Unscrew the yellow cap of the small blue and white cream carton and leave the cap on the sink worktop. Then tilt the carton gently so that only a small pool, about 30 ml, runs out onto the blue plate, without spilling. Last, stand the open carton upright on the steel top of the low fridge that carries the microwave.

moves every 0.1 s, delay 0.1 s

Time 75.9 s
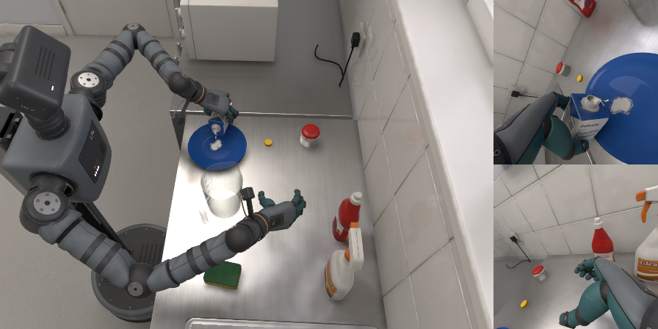C557 R520725377500557582600500500081t515499624i521595626m504595626r488595622l473596606e435720316 L476746463508593536402500521048t516486625i524423626m506423625r490457556l478458551e407696504

L499501499504500499500
hold
L498499499501500500500
hold
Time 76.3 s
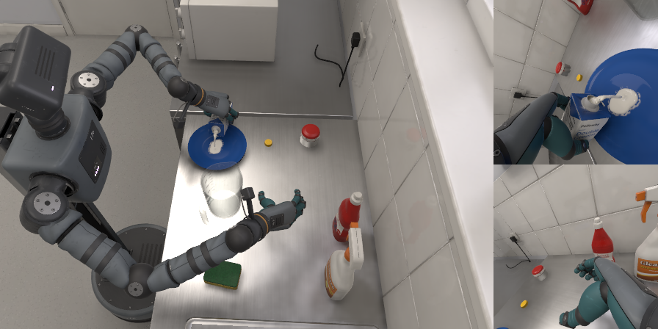C557 R520725377500557582600500500081t515499624i521595626m504595626r488595622l473596606e435720316 L476746463508591540402500521048t516486625i524423626m506423625r490457556l478458551e408697504

hold
hold
hold
hold
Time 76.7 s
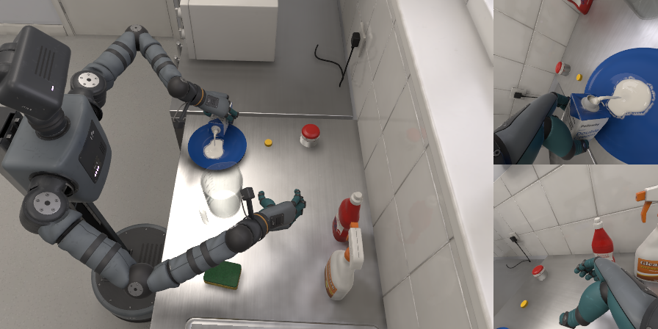C557 R520725377500557582600500500081t515499624i521595626m504595626r488595622l473596606e435720316 L476746463508591540402500521048t516486625i524423626m506423625r490457556l478458551e408697504

hold
hold
L499498499499500500500
L499496500495500501500
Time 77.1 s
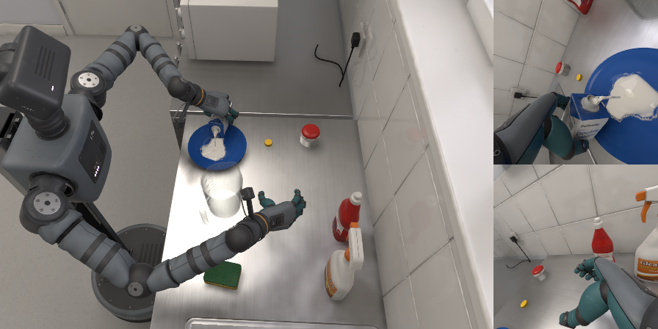C557 R520725377500557582600500500081t515499624i521595626m504595626r488595622l473596606e435720316 L476746463508592539402500521048t516486625i524423626m506423625r490457556l478458551e408696504

L499494500489500502500
L499492499485500503500
L498491499483500504500
L498491498482500505500
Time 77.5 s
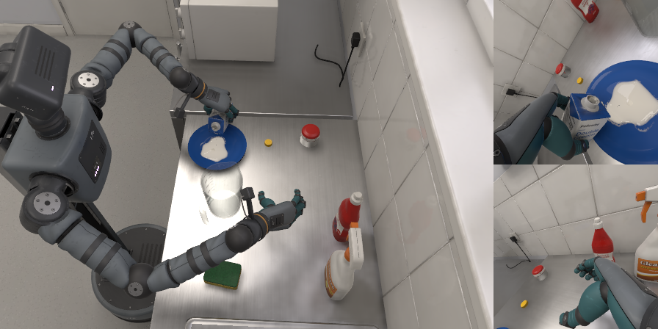C557 R520725377500557582600500500081t515499624i521595626m504595626r488595622l473596606e435720316 L476744462504598519402500521048t516486625i524423626m506423625r490457556l478458551e402694506

L499491498481500504500
L499489498481500504500
L499488499483500504500
L499490499487500503500
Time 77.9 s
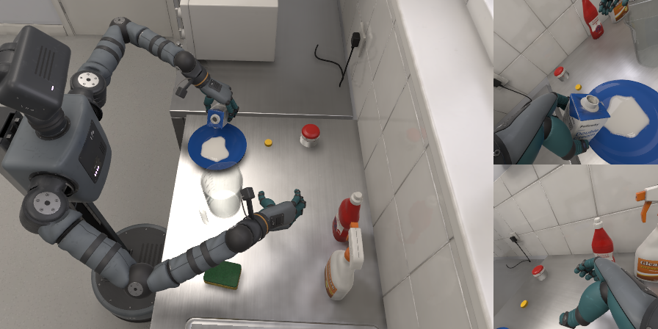C557 R520725377500557582600500500081t515499624i521595626m504595626r488595622l473596606e435720316 L476740461498600492402500521048t516486625i524423626m506423625r490457556l478458551e396691507

L499492500491500502500
hold
L499498499499500500500
hold
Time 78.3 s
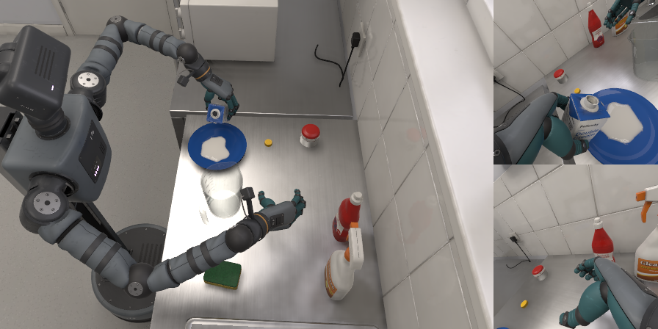C557 R520725377500557582600500500081t515499624i521595626m504595626r488595622l473596606e435720316 L476738461496598483402500522048t516486625i524423626m506423625r490457556l478458551e395691507

hold
L498505498508500498500
L497510497515500496500
L498509498518500496500
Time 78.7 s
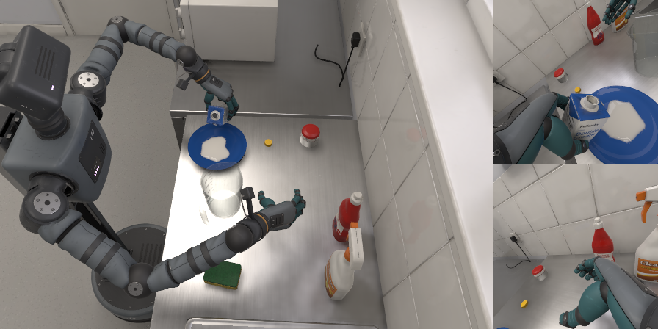C557 R520725377500557582600500500081t515499624i521595626m504595626r488595622l473596606e435720316 L475741461499600494402500522048t516486625i524423626m506423625r490457556l478458551e396692507

L499507501518500496500
L500506501517500496500
L499505500516500496500
L499504499514500496500
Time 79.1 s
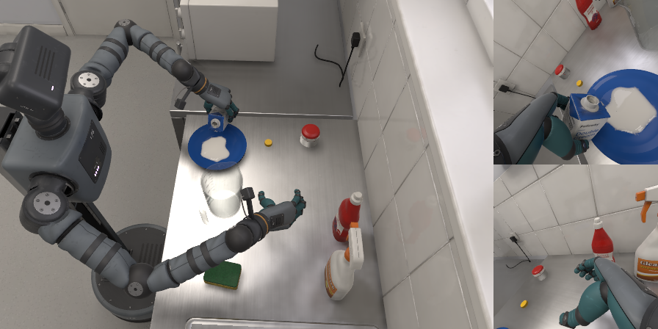C557 R520725377500557582600500500081t515499624i521595626m504595626r488595622l473596606e435720316 L476744462504598520402500521048t516486625i524423626m506423625r490457556l478458551e402694506

L499503499512500497500
L499503499510500498500
L498503499508500498500
L498502499506500499500
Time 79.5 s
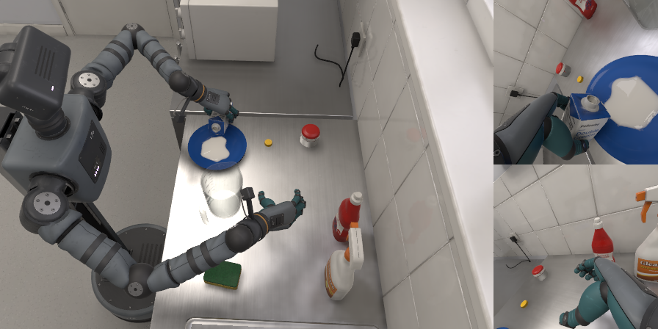C557 R520725377500557582600500500081t515499624i521595626m504595626r488595622l473596606e435720316 L476746463508593535402500521048t516486625i524423626m506423625r490457556l478458551e406696504

L499501499505500499500
hold
hold
hold
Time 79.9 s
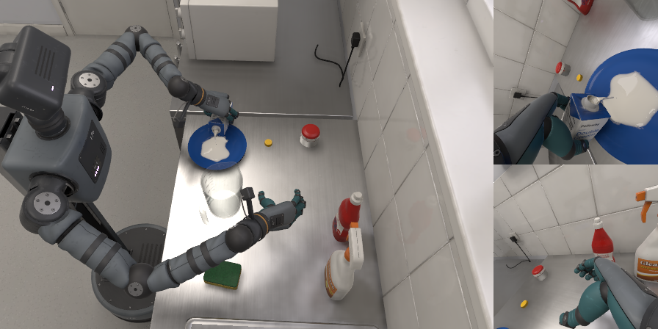C557 R520725377500557582600500500081t515499624i521595626m504595626r488595622l473596606e435720316 L476746463508592539402500521048t516486625i524423626m506423625r490457556l478458551e408697504

hold
hold
L498499499501500500500
hold
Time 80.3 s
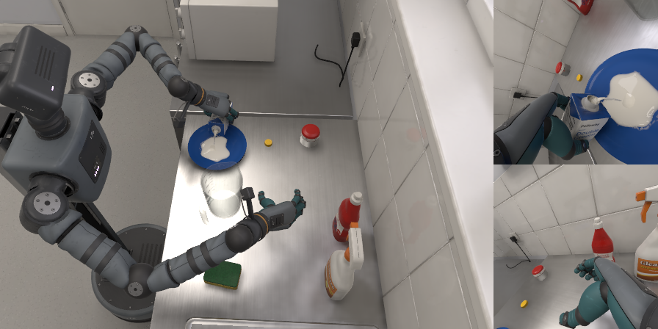C557 R520725377500557582600500500081t515499624i521595626m504595626r488595622l473596606e435720316 L476746463508592539402500521048t516486625i524423626m506423625r490457556l478458551e408697504

L499499499501500499500
L499499499
hold
hold
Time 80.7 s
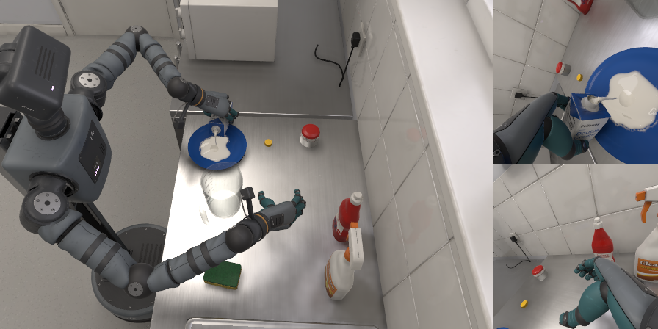C557 R520725377500557582600500500081t515499624i521595626m504595626r488595622l473596606e435720316 L476746463509591540402500521048t516486625i524423626m506423625r490457556l478458551e408697503

hold
L499496499495500502500
L499494500489500503500
L499492500486500503500
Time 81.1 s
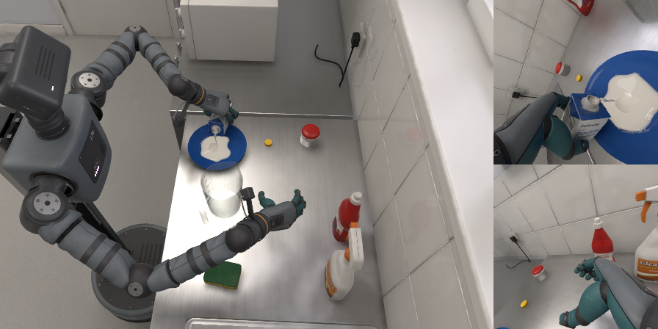C557 R520725377500557582600500500081t515499624i521595626m504595626r488595622l473596606e435720316 L476745463507594533402500521048t516486625i524423626m506423625r490457556l478458551e406696504

L498491499484500503500
L499491499484500503500
L499492498484500504500
L498492497484500504500
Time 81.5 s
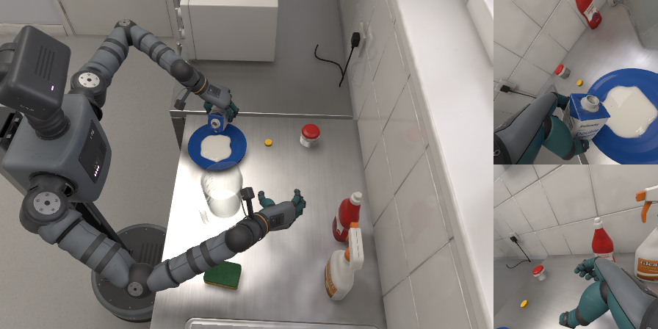C557 R520725377500557582600500500081t515499624i521595626m504595626r488595622l473596606e435720316 L476743462502600509402500521048t516486625i524423626m506423625r490457556l478458551e399693506

L498491497485500503500
L499490499485500503500
L499489501485500504500
L499488502487500503500
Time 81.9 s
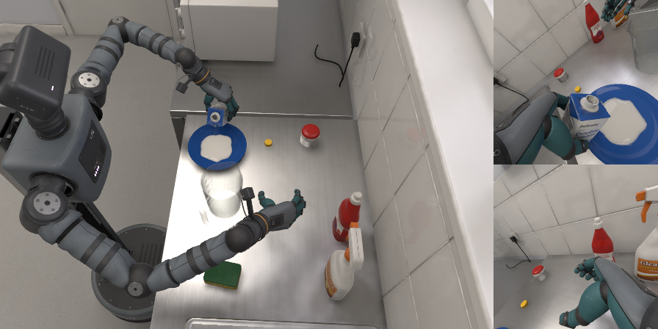C557 R520725377500557582600500500081t515499624i521595626m504595626r488595622l473596606e435720316 L475739461496599485402500521048t516486625i524423626m506423625r490457556l478458551e395691507

L499488501488500502500
L499488500486500503500
L499486501484499504500
L499485504483498504500
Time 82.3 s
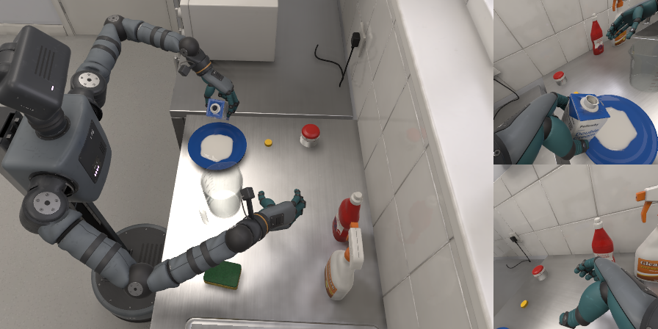C557 R520725377500557582600500500081t515499624i521595626m504595626r488595622l473596606e435720316 L475733461492593465402500521048t516486625i524423626m506423625r490457556l478458551e393690507

L497486507484496503500
L495490514487490501500
L493494520491485500500
L492496523493484499500e477496501
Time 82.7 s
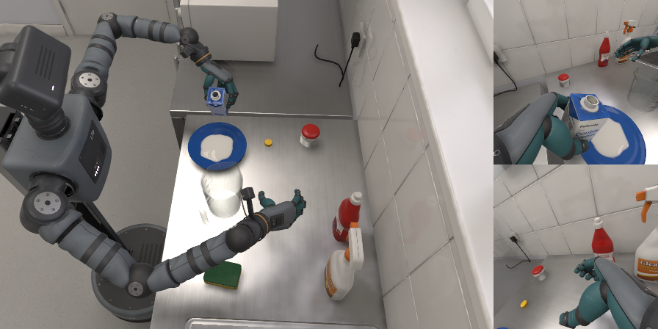C557 R520725377500557582600500500081t515499624i521595626m504595626r488595622l473596606e435720316 L474729466498584446400502507048t516486624i524423626m506423625r490457556l478458551e385687507

L492497523493484499500
L492496524494483499500
L492498524494483500500
L492497523494483500500
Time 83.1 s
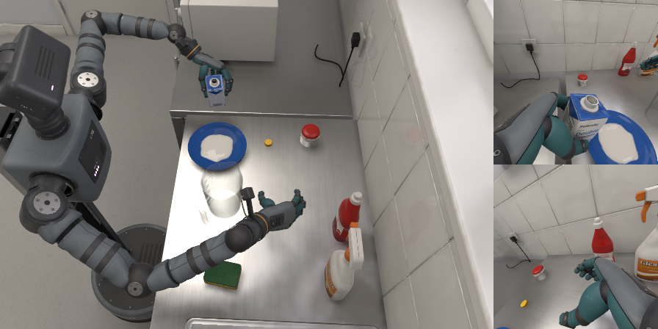C557 R520725377500557582600500500081t515499624i521595626m504595626r488595622l473596606e435720316 L472728477514578439402502481048t516486624i524423626m506423625r490457556l478458551e374685506

L492498524494483500500
L491500527494483499500
L490503530493484498500
L489507534493484497500
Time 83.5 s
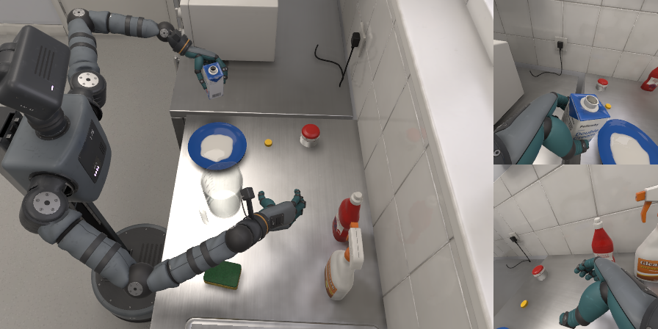C557 R520725377500557582600500500081t515499624i521595626m504595626r488595622l473596606e435720316 L469728489531571437410501457048t515486624i524423626m506423625r490457556l478458551e366683504

L489512538494483496500
L488516542494484496500
L487519544494485496500
L488524541494486496500
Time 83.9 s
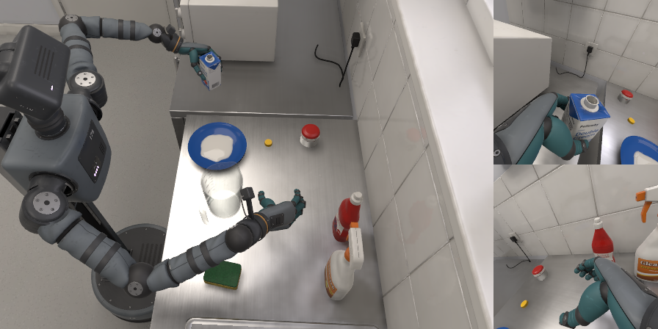C557 R520725377500557582600500500081t515499624i521595626m504595626r488595622l473596606e435720316 L465735507550563440423501436048t515486624i524423626m506423625r490457556l478458551e359689502

L490528533495488496500
L493532520498492497500e500532497
L496535509500496499500e504532497
L499530502
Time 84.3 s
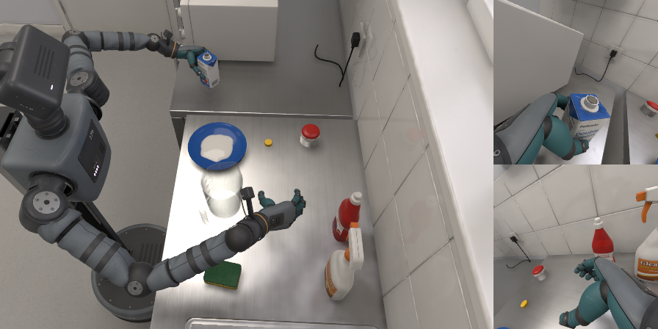C557 R520725377500557582600500500081t515499624i521595626m504595626r488595622l473596606e435720316 L462749518560557444432500427048t515486624i524423626m506423625r490457556l478458551e358703500

L499523500
L498516499
L498511499
L499505499500500500500
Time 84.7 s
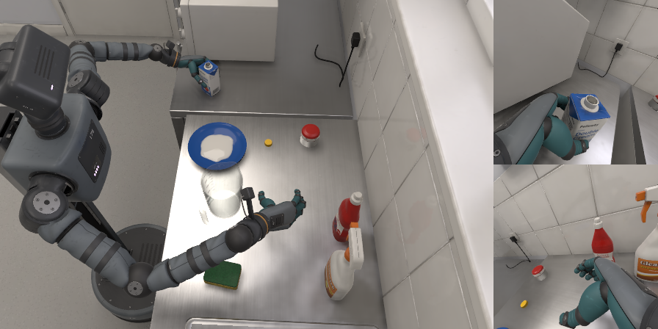C557 R520725377500557582600500500081t515499624i521595626m504595626r488595622l473596606e435720316 L462758518560558444432500427048t515486624i524423626m506423625r490457556l478458551e360709499

hold
hold
L499501499
L499502499
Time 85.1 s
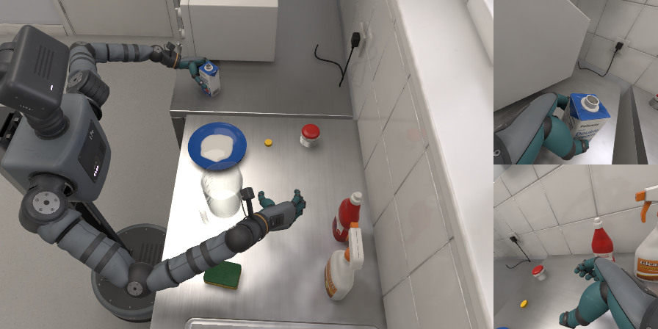C557 R520725377500557582600500500081t515499624i521595626m504595626r488595622l473596606e435720316 L462758518560557444432500427048t516486625i524423626m506423625r490457556l478458551e360710499

hold
hold
Lt501476496i499513498m500512497
L499500499t499500500i499500500m500501500
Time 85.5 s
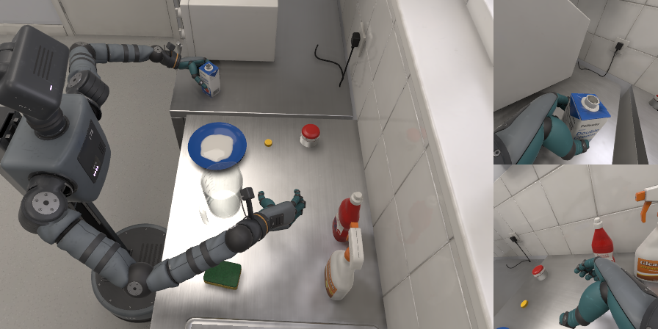C557 R520725377500557582600500500081t515499624i521595626m504595626r488595622l473596606e435720317 L462758518560557444432500427049t516487625i524423626m506423625r490457556l478458551e360710499

Lt500501500i500499500m500499500
L498499498t500501500i500498500m500498500
Li500498500m500498500
Lt500501500i500498500m500498500
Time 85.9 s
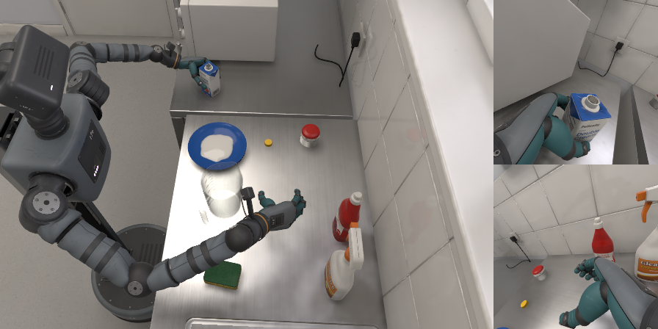C557 R520725377500557582600500500081t515499624i521595626m504595626r488595622l473596606e435720317 L462758518560558444432500427054t516490625i524420626m506420626r490457556l478458551e360710499

Lt499506499i500492499m499492499r500502503l501502502
Lt499509499i500488499m500487499r500503504l500501503
Lt499510500i500487500m500487500r500500505l501502506
Lt500506500i500493500m500494500r500500503l500500504
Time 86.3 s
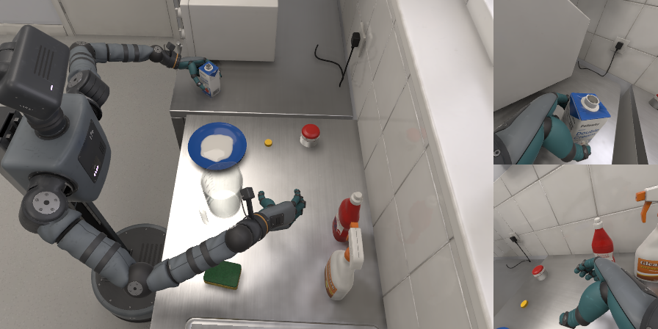C557 R520725377500557582600500500081t515499624i521595626m504595626r488595622l473596606e435720316 L462758518560558444432500427075t515498624i524409625m506408625r490459560l478460554e360710499

Lt500502500r500500502l500500502
Lr500500502l500500502
Lr500500502
Li500501500r500500502
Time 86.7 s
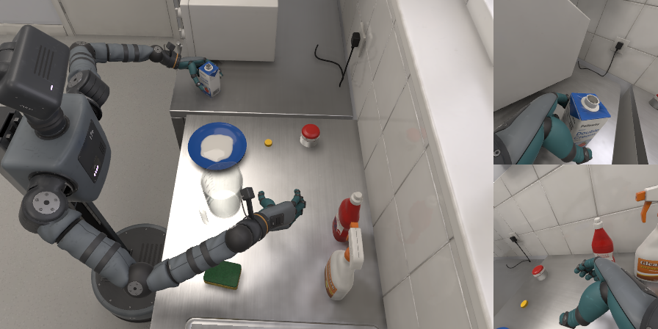C557 R520725377500557582600500500081t515499624i521595626m504595626r488595622l473596606e435720316 L462758518560558444432500427078t515500624i524406625m506407625r490459563l478460558e360710499

L495496503t500504500i500496500m500496500r500500502l501500501
L489489509r500500502
L483483514
L479477516r500501501l500501501
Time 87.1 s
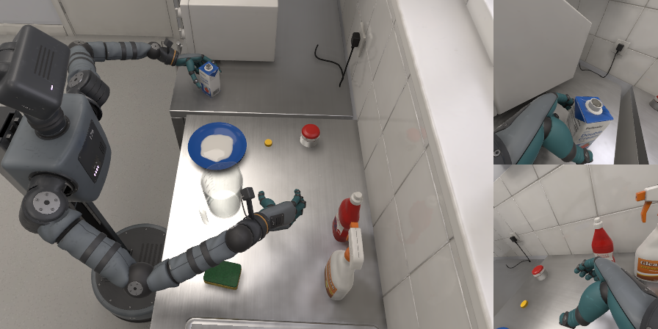C557 R520725377500557582600500500081t515499624i521595626m504595626r488595622l473596606e435720316 L458754522560558445432500427086t515504624i524403625m506403625r490459565l479460559e357708499

L477471515r500501501
L477466512
L479463508
L480461505
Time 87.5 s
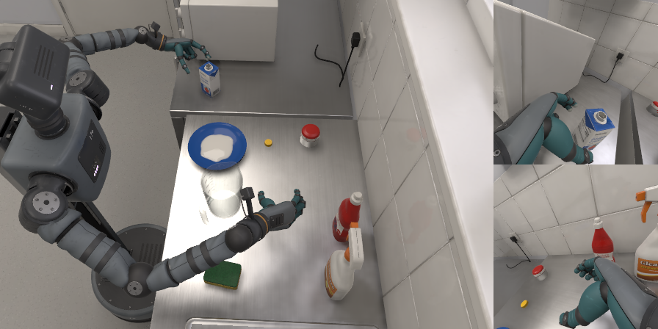C557 R520725377500557582600500500081t515499624i521595626m504595626r488595622l473596606e435720316 L448740527560558445432500427086t515504624i524402625m506403625r490460566l478461560e351701496

L483466503
L487475502
L492486501
L497494500
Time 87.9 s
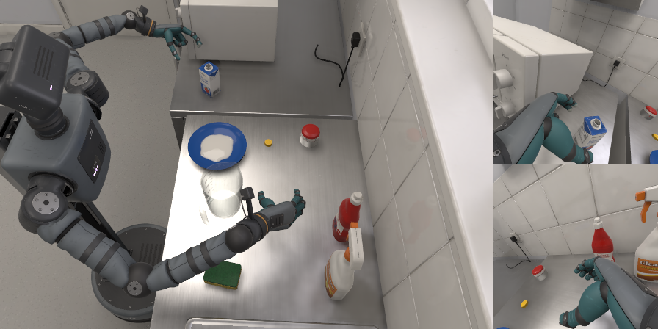C557 R520725377500557582600500500081t515499624i521595626m504595626r488595622l473596606e435720317 L443729529560558445432500427086t515504624i524402625m506403625r490460566l478461560e347697495

hold
hold
hold
hold
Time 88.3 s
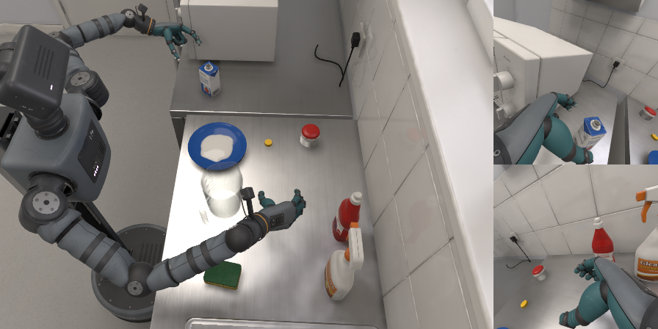C557 R520725377500557582600500500081t515499624i521595626m504595626r488595622l473596606e435720317 L443729529560558444432500427086t515504624i524402625m506403625r490460566l478461560e347697495

hold
hold
hold
hold
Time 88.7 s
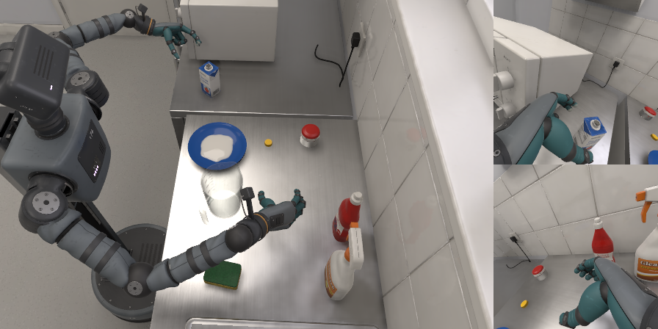C557 R520725377500557582600500500081t515499624i521595626m504595626r488595622l473596606e435720317 L443729529560558444432500427086t515504624i524402625m506403625r490460566l478461560e347697495

hold
hold
hold
hold
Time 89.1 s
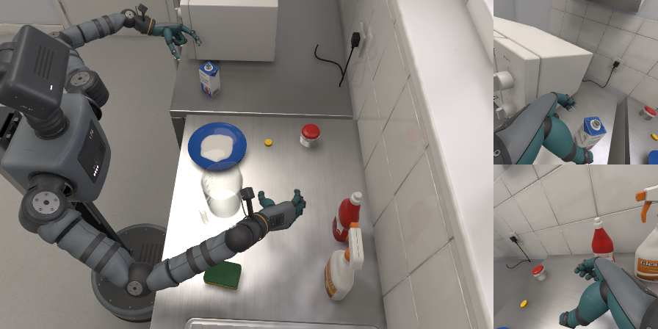C557 R520725377500557582600500500081t515499624i521595626m504595626r488595622l473596606e435720317 L443729529560558444432500427086t515504624i524402625m506403625r490460566l478461560e347697495

hold
hold
hold
hold
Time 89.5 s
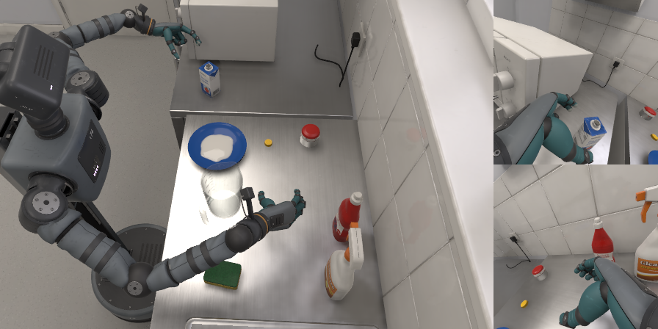C557 R520725377500557582600500500081t515499624i521595626m504595626r488595622l473596606e435720317 L443729529560558444432500427086t515504624i524402625m506403625r490460566l478461560e347697495

done
